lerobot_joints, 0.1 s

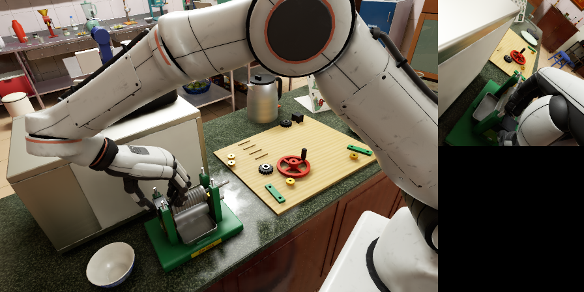R joints -31 37 80 -61 113 106, 579 182 160, -2 -1 -100, -29 -96 2, 41, tips 21 36 177, 29 97 178, 6 100 178, -18 97 173, -39 100 155. Torso joints 507. Base. Camera 124 412 626, 58 -59 -56, -75 -66 -9
{"j1.pos": -30.5, "j2.pos": 37.2, "j3.pos": 80.4, "j4.pos": -61.2, "j5.pos": 112.6, "j6.pos": 105.7, "grip.pos": 30, "thumb_x.pos": 21.1, "thumb_y.pos": 36.3, "thumb_z.pos": 177.0, "index_x.pos": 29.5, "index_y.pos": 96.9, "index_z.pos": 178.0, "middle_x.pos": 6.0, "middle_y.pos": 99.7, "middle_z.pos": 178.0, "ring_x.pos": -17.9, "ring_y.pos": 97.1, "ring_z.pos": 172.7, "little_x.pos": -39.4, "little_y.pos": 99.7, "little_z.pos": 155.1, "t1.pos": 507.1, "forward.pos": 0.0, "left.pos": 0.0, "turn_left.pos": 0.0}

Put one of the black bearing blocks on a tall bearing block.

{"j1.pos": -30.5, "j2.pos": 36.2, "j3.pos": 80.1, "j4.pos": -61.9, "j5.pos": 114.1, "j6.pos": 104.4, "grip.pos": 30, "thumb_x.pos": 21.1, "thumb_y.pos": 35.9, "thumb_z.pos": 176.2, "index_x.pos": 29.5, "index_y.pos": 97.3, "index_z.pos": 178.3, "middle_x.pos": 6.0, "middle_y.pos": 98.4, "middle_z.pos": 178.6, "ring_x.pos": -17.9, "ring_y.pos": 98.1, "ring_z.pos": 172.7, "little_x.pos": -39.4, "little_y.pos": 101.7, "little_z.pos": 155.1, "t1.pos": 507.0, "forward.pos": 0.0, "left.pos": -0.1, "turn_left.pos": 0.0}
